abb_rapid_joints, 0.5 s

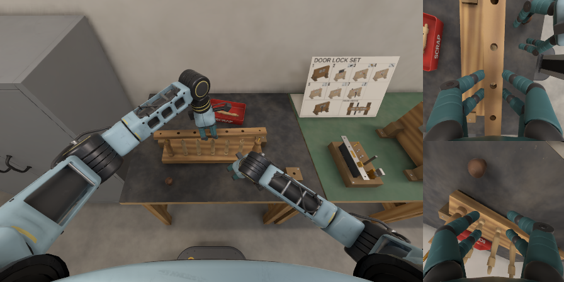R joints 13 29 -50 109 7 -78 -69, 448 -118 97, 47 0 -88, -48 84 -25, 44, tips 19 -30 131, 19 30 131, -19 30 131, -19 -30 131. L joints 57 9 -58 69 58 -90 51, 531 3 204, -1 -20 -98, -100 -6 2, 23, tips 19 20 131, 19 -20 130, -19 -20 130, -19 19 131. Torso joints 823. Base. Head 0 55. Camera 126 -1 732, 57 0 -82, 0 -100 0
T_ROB_R: MoveAbsJ [13.4,29.3,-49.8,109.4,6.7,-77.6,-68.6], vmax, fine, tool0;
T_ROB_R: g_MoveTo 44.1;
T_ROB_R: Set_thumb [18.5,-30.2,131.1];
T_ROB_R: Set_index [18.6,30.1,130.9];
T_ROB_R: Set_middle [-18.6,30.3,131.2];
T_ROB_R: Set_ring [-18.6,-29.7,130.6];
T_ROB_L: MoveAbsJ [56.9,9.0,-58.4,69.0,57.8,-90.2,51.4], vmax, fine, tool0;
T_ROB_L: g_MoveTo 23.3;
T_ROB_L: Set_thumb [19.0,19.6,130.6];
T_ROB_L: Set_index [18.6,-19.9,130.5];
T_ROB_L: Set_middle [-18.6,-20.1,130.4];
T_ROB_L: Set_ring [-18.6,19.1,130.9];
Set_torso [823.4];
Set_base [0.0,0.0,0.0];
Set_head [-0.1,55.1];

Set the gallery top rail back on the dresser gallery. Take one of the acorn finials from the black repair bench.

T_ROB_R: MoveAbsJ [25.1,39.4,-51.4,108.0,37.3,-87.1,-108.5], vmax, fine, tool0;
T_ROB_R: g_MoveTo 43.9;
T_ROB_R: Set_thumb [18.5,-30.1,131.1];
T_ROB_R: Set_index [18.6,30.0,130.9];
T_ROB_R: Set_ring [-18.6,-30.0,130.6];
T_ROB_L: MoveAbsJ [56.2,7.1,-59.3,65.2,56.9,-87.0,47.8], vmax, fine, tool0;
T_ROB_L: g_MoveTo 8.5;
T_ROB_L: Set_thumb [19.1,-2.4,121.6];
T_ROB_L: Set_index [17.6,15.2,110.5];
T_ROB_L: Set_middle [-19.6,16.8,108.4];
T_ROB_L: Set_ring [-19.6,-19.0,106.0];
Set_base [0.0,-0.1,0.0];
Set_head [0.0,54.9];
